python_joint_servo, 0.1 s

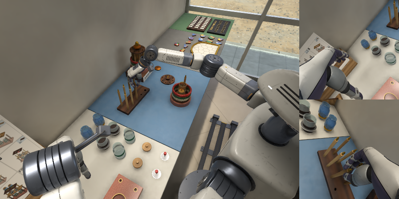R joints 94 9 -83 49 99 -63 -19, 711 19 151, 0 0 -100, 56 83 0, 4, tips 15 37 125, 24 58 125, 6 54 125, -10 40 65, -21 39 59. L joints 8 94 37 105 95 -96 18, 411 471 329, 0 0 -100, -100 0 0, 96, tips 15 12 123, 21 -106 124, 4 -106 125, -13 -107 122, -28 -104 102. Torso joints 574. Base. Camera 122 426 792, 51 -44 -74, -68 -73 -3
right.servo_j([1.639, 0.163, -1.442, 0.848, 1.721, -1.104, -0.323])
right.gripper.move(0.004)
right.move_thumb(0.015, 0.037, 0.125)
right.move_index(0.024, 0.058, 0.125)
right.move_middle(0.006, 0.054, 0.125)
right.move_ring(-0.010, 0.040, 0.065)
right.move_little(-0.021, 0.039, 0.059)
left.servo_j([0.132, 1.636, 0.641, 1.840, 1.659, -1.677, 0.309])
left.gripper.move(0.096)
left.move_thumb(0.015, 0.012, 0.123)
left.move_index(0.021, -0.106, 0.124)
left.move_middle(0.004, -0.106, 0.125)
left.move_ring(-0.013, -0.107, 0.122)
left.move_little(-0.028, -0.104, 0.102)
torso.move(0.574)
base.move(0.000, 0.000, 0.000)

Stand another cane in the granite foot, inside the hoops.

right.servo_j([1.639, 0.164, -1.442, 0.849, 1.721, -1.103, -0.323])
right.gripper.move(0.000)
right.move_thumb(0.016, 0.044, 0.122)
right.move_index(0.023, 0.053, 0.124)
right.move_middle(0.006, 0.050, 0.124)
right.move_ring(-0.010, 0.040, 0.063)
right.move_little(-0.020, 0.039, 0.056)
